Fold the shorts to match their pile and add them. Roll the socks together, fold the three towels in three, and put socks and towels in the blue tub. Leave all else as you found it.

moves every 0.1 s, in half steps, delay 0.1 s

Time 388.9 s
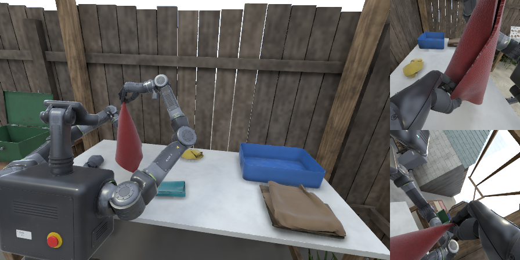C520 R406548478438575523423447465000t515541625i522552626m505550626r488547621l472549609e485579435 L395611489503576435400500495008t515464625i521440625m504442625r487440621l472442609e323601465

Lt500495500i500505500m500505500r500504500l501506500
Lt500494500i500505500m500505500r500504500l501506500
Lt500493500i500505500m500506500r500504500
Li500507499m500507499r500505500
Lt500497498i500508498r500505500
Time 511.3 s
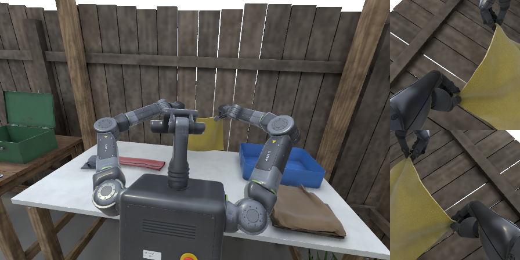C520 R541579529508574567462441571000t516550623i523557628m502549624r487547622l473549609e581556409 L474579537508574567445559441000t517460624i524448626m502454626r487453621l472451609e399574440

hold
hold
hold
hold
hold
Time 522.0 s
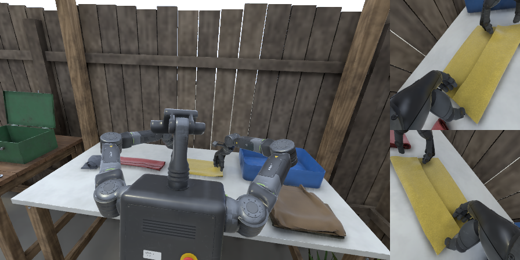C520 R538650495497598479465519592055t515512624i521582626m504582625r487582621l473584610e592583419 L470650506497598479442481420054t515488625i521419625m504419625r488418622l473416609e398594446

L501496498503500499500
hold
R501498498
hold
hold
R502494505502500501500 L502494505502498501500
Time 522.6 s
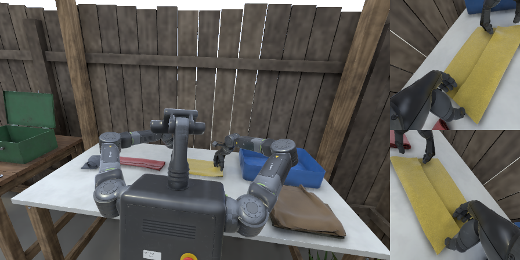C520 R538650495498598479465519592055t515512624i521582626m504582625r487582621l473584610e592583419 L470650506498598480442482420054t515488625i521419625m504419625r488418622l473416609e397594446

R503490514504502500500 L505490513504498500500
R505486524507504499500 L508486523506498500500e519492506
R505484530510504498500 L509484530509496499500
R507484535512504498500 L511484535511494500500
R506488537512504498500 L513490536513494499500
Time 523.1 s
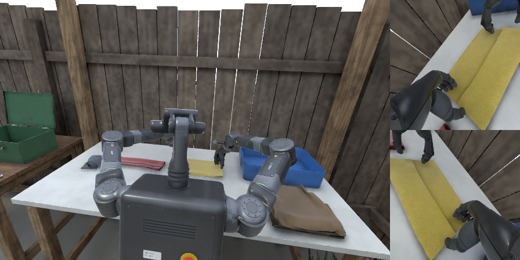C520 R539647501498599484467514593055t515512624i521582626m504582625r487582621l473584610e590583420 L472647512498599485444486418054t515488625i521419625m504419625r488418622l473416609e401592447

R506492542512506498500 L512494540513496499500
R504496543512506498500 L512496540512496498500
R505500545512506498500 L510500543509494499500
R505506545510504498500 L512504544509494499500
R503512545510504498500 L509510545511494500500
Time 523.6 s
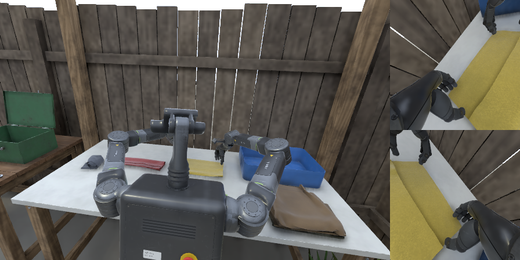C520 R540647511499600493471507595055t515512624i521582626m504582625r487582621l473584610e586584423 L475647522499600493448493415054t515488625i521419625m504419625r488418622l473416609e407593449

R501516539510506498500 L509516541511496500500e533512509
R503518529509506499500 L506518528507496499500
R501520518 L504520517505496498500
R501520509 L501522507
R500520504503500499500 L500522504
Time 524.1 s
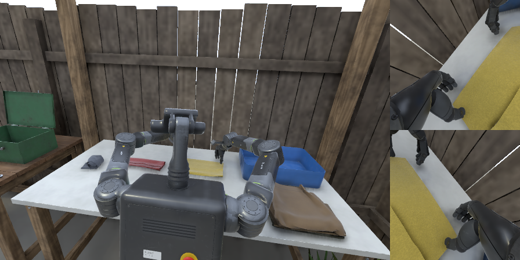C520 R541652521500600499475501597055t515512624i521582626m504582625r487582621l473584610e581590428 L477652531500600499451500413054t515488625i521419625m504419625r488418622l473416609e413597451

R500516500 L499516502
R499512497 L501510498
R499508497 L499508497
R501508498 L499508497
L499508497
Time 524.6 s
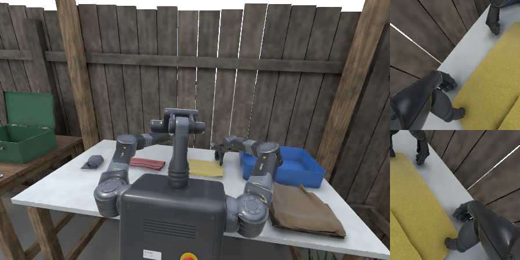C520 R541656521500600500475500597055t515512624i521582626m504582625r487582621l473584610e581591428 L477655532500600500451500413054t515488624i521419625m504419625r488418622l473416609e414599452

R499506497
hold
hold
hold
R502506496t500505500i500495500m500495500r500495500l500497500 L498506495t500495500i500505500m500505500r500505500l500505500
R503506493 L497506492
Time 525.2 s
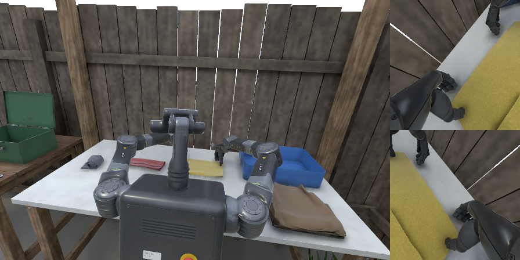C520 R541656521500600500475500597054t515512624i521582626m504582625r487582621l473584610e581591428 L477656532500600500451500413054t515488624i521419625m504419625r488418622l473416609e414599452

R502504490i500495499m500495500r500495500l500497500 L495506491i500505500m500505500r500505500l500505500
R502506490t500504500i500494499m500495500r500495500l500497500 L494506493t501496500i500505500m500505500r500505500l500505500
R503506493500500500500t501504500i500495500m500495500r500495500 L494506493t501496500i500505500m500505500r500505500l500505500
R503506493t501504500m500495500r500495500l500497500 L495506491i500505500m500505500r500505500l500505500
R504504491i500496500m500495500r500495500l500497500 L495506491t500496500i500505500m500505500r500505500l500505500
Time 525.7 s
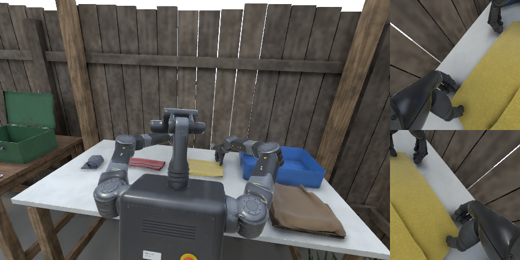C520 R541656520500600500475500597040t514518624i521573625m504573625r487573621l473578610e582591428 L476656531500600500451500413039t515481624i521427625m504427625r488426622l473425609e412599451

R504504491t501503500i500495500m500495500r500495500 L497506492i500505500m500505500r500505500l500505500
R504504491t501503501i500495500m500495500r500495500l500497500e504494495 L495506491t500497501i500505500m500505500r500505500l500505500
R502504490t500503501i500496500m500495500r500495500l500497500 L495506491t501497501i500505500m500505500r500505500l500505500
R502504490i500495500m500495500r500495500 L495506491t501497501i500505500m500505500r500505500l500505500
R502506490t500503500i500495500m500495500r500495500l500497500 L495506491t501496500i500506500m500505500r500505500l500505500
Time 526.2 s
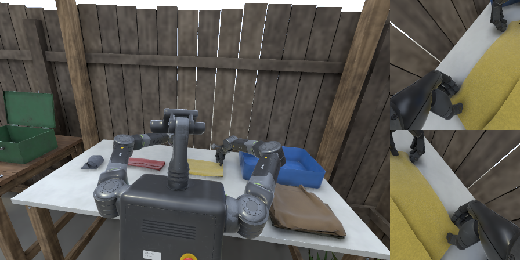C520 R542656518500600500475500597028t515524624i521567625m504566625r487566621l473574610e583589427 L476655529500600500451500413027t514476624i521434626m504434625r488433622l472432609e410598451

R504506491t501504500i500495500m500495500r500495500l500496500 L495508491t500496500i500506500m500505500r500505500l500505500
R504506491i500495500m500495500r500495500 L495508491t500496500i500506500m500505500r500505500l500505500
R502506490t500503501i500495500m500495500r500495500l500495500 L495506491t500496500i500506500m500505500r500505500l500505500
R501506492t500503501i500494500m500495500r500495500l500495500 L495506491t501496501i500506500m500505500r500505500l500505500
R504506491t500503501i500494500m500495500r500495500l500494500 L494506493t501497501i500507500m500505500r500505500l500505500
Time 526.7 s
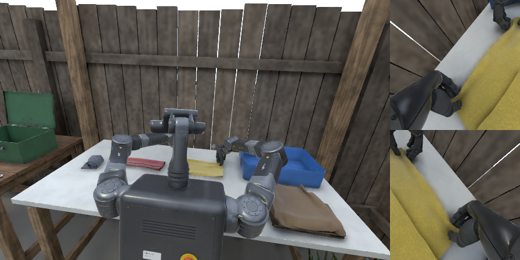C520 R542656517500600500475500597014t515530624i521560626m504558625r487558621l472569610e585588426 L475655528500600500451500413012t514469624i521442626m504442625r488441622l472440609e409598450

R504506491t501504500i500494500m500495500r500495500l500494499 L495506491t501496500i500507499m500505500r500505500l500506500
R504506491t500504500i500494500m500495500r500495500l500494499 L495508491t500495500i500509498m500505500r500506500l500506500
R504506491t500504500i500493499m500495500r500495500l500494500 L495508491t500494500m500505500r500506500l501506500
Rt500504500i500492498m500494499r500495500 Lt500496500i499504499m500506500r500506500
Rt500506500i500495499m500494499l500495500 Lt501492498i499508497m500504498
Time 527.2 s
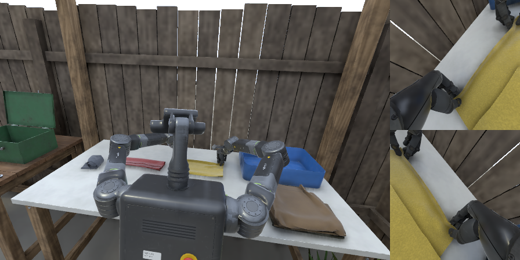C520 R543655515500600500475500597003t515535625i521553627m504553627r487550622l472559609e586588424 L474655526500600500451500413002t515464625i522446627m504448627r488450622l472450610e407597450

Rt501515495i499489496m500494497l500491500 Lt502481493i498515494m500507496
Rt503529488i498481492m501490494 Lt503471487i497521491m501510494
R502508496t505539480i497475488m502486492 L497508497t504469486i497522490
Li496521491
hold
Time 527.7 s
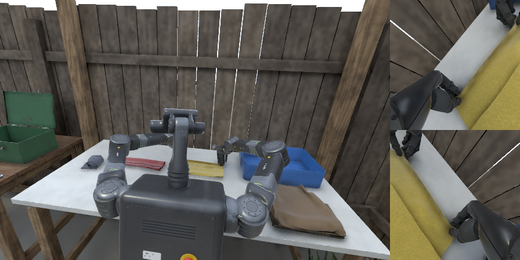C520 R542655515500600500475500597001t514536625i520552626m501552627r487547622l472550609e586588425 L474655526500600500451500413000t515463625i522447627m505448627r488453622l473451609e407597450

hold
hold
R502502496 L497500497502500501500
R502494494503500499500 L498494495
R501486492504500500500 L499482493504500500500e493484495
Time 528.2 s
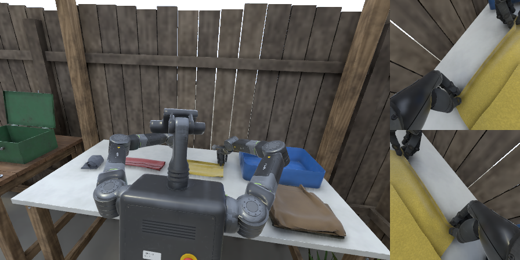C520 R543655515500600500475500597001t514536625i521552626m501552627r487547622l472549609e586588424 L474655526500600501451501413000t516463625i523448626m505447627r488453622l473451609e406597450

R500476489507500499500 L498472490507500499500
R499470487509500499500 L497464486509500499500m500512494
R498470484509500499500 L496468483509500499500i496520491
R498476484509500499500 L495472481509500499500
R498478484510500498500 L496474479512500498500
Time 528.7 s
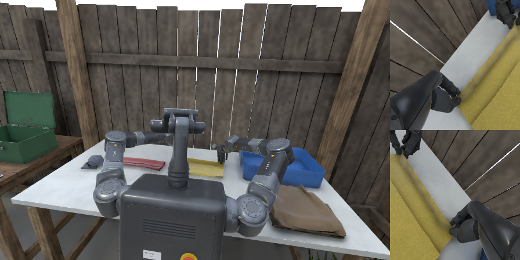C520 R542650513501600507475494597001t514536625i521552626m501552627r487547622l472549609e589583421 L474649524501600507451507413000t515463625i522448626m504447627r488453622l473451609e403593448

R497480477512500498500 L496474472512500498500
R496480472512500498500 L496476468512500498500
R496482468512500498500 L496480464512500498500
R496486468512500498500e526506480 L494484463513500499500
R497490466512500498500 L494488463513500499500e472494484
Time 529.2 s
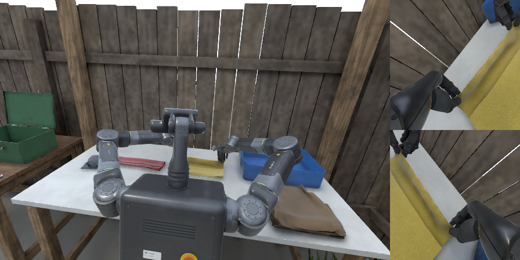C520 R541645507502598518475483595001t514537625i521552626m501552627r487547622l472549609e594579415 L473643516502598519452518414000t515463625i522448626m504447627r488453622l473451609e394589443

R496496468512500498500 L494496463512500498500e474496485
R496498468514500497500 L496500464512502498500
R494504467514500497500 L494504463512500498500
R494506467512500498500i497475488 L495508461512500498500
R496508468512500498500 L494510463512500498500
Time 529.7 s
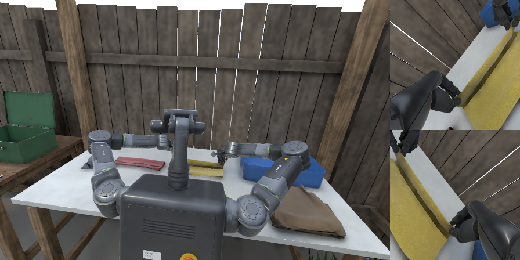C520 R540645499504596529474473593000t514537625i521552626m501552627r487547622l472549609e600582410 L471643507504596529452527417000t515463625i522448626m504447627r488453622l473451609e387590439

R496510468512500498500 L496512464513500499500
R496512468512500498500 L497514466512500498500
R496512472512500498500 L496516468512500498500
R496514474512500498500 L495518470509500499500
R495516476509500499500 L496520472509500499500
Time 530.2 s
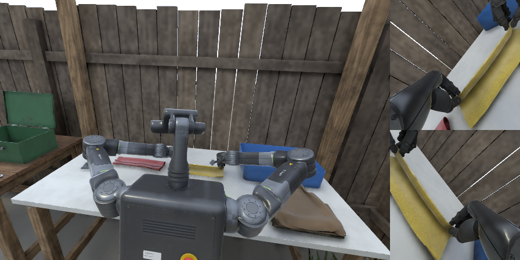C520 R539648492506592539474464590000t516537625i522552626m501551627r487547622l472549609e605589407 L470647500505592539452536420000t515463625i522448626m504447627r488453622l473451609e382596437

R497516477509500499500 L497520477507502499500
R497514481 L497518481507502499500e497514497
R499510487504500500500 L497514486504500500500
L499508491
hold
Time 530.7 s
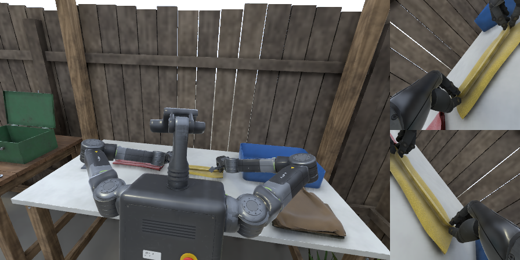C520 R539651489506590543474460588000t516537625i522552626m501551627r487547622l472549609e606592406 L470651496505590543452541422000t515463625i522448626m504447627r488453622l473451609e380599436

R498498499 L501498498
hold
hold
hold
R500498496t504533484i497480491m504490494r500502500l500502500 L499498497t503474489i497517493m500509495r500497500l499498500
R500498494t501513494i498497498m502502498r500508500l498510501 L498498495t501492496i499501498m499496498r499489501l497488501
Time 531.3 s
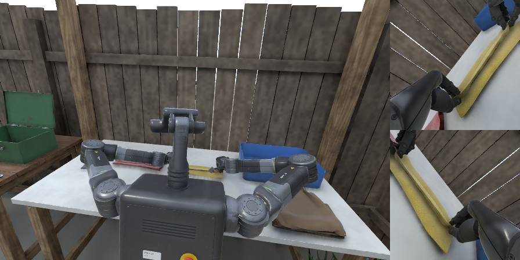C520 R538651489506590543474460588000t516537625i522552626m502552627r487548622l472550609e606593406 L470651496505590543452540422000t516463625i524448626m504447627r488453622l473451609e381599436

R499498491t499488500i499517500m500519499r498527502l498523501 L499498493t499512499i499483500m500479500r499479501l498476501
R499498491498500499500t499479500i500521500m501523499r499527500l501525500 L499498491498500499500t498520500i495476499m500478499r499473500l501475500
R499498493t500476501i500521499m502521499r501520499l502518499 L499498491t499524501i498477499m501482499r501480499l502483499
R499498493497500501500t500487500i500513499m502510499 L499498491497500501500t500513500i498488499l502492499
R499498491t500496500i500505499m500503500l501504499 L499498491t500504500i499497500m500498499
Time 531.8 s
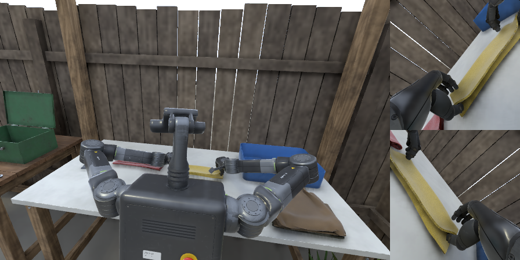C520 R538651487506591542474461588044t515517624i521575626m505577625r487576621l472577610e607592406 L470651494505591542452539421045t515484624i521423625m504424625r487424622l472423610e380599436

R499498491i500501500 L499498491497500501500t500499500
R499498491498500499500 L499498493i500501500
R499498493m500499500 L499498493498500499500
R499498493497500501500 L499498493
R499498493 L499498491498500499500
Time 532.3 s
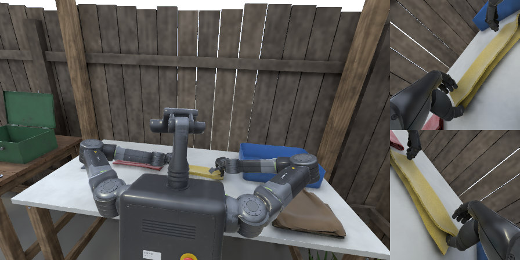C520 R538651486505591540474462589044t515517624i521576626m504576625r488577621l473579609e607592405 L470651493505591541452538421044t515483624i521424625m504424625r488423622l473422610e380599435

R499496491 L499498491
R499498491498500499500 L499496491497500501500
R499498491 L499496493
R499498491498500499500 L499498491
R498498488497500501500 L498498488497500501500
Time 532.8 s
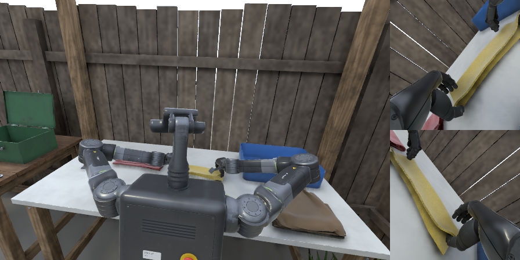C520 R538651484505592539474463589044t515517624i521576626m504576625r488577621l473579609e607591405 L469651491505592539452537420044t515483624i521424625m504424625r488423622l473422610e379599435

R499498482496500500500 L496498483496500500500
R497498475496500500500e500488496 L497496477496500500500
R495496470494500500500 L497496471493500501500
R495496470493500501500 L495496470493500501500e498488495
R496494472491500501500 L496494472491500501500
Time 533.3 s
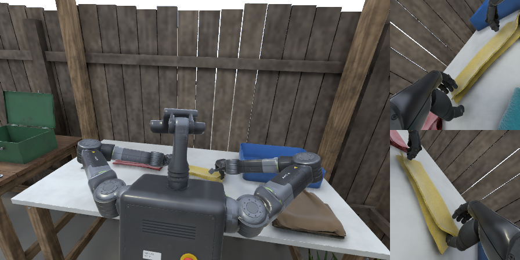C520 R537651478505594535474467591044t515517625i521576626m504576625r488577621l473579609e608589403 L469651485504594535452532418044t515483624i521424625m504424625r488423622l473422610e378597434

R497494475490500502500 L497494477491500501500
R497492481488500502500 L499492482488500502500
R499484487488500502500 L498484488488500502500
R498476488487500501500 L499476491486500503500
R499468491487500501500 L499468491487500501500
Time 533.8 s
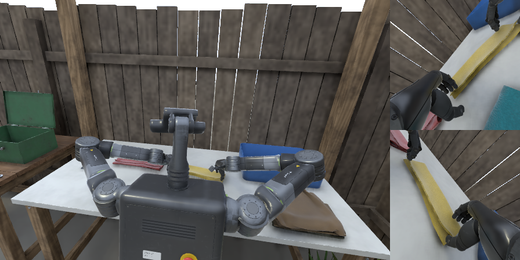C520 R537649474504596527475475593044t515517625i521576626m504576625r488577621l473579609e608586401 L468649481503596527452525416044t515483624i521424625m504424625r488423622l473422610e378595433

R498466495487500501500 L499466491487500501500
R499470497488500502500 L500470496490500502500
R499476497493500501500 L501476498493500501500
L501486498
hold
